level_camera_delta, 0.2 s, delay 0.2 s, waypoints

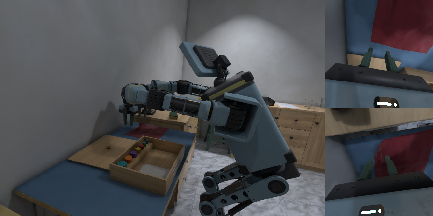R -133 375 1182, 0 100 1, 97 0 -26, 36. L -202 375 999, -1 100 0, 94 1 -34, 36. Base. Camera 462, 1 25 97, 100 -5 0

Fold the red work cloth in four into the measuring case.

R567507506500499501500 L569506491502501499500 B500500500
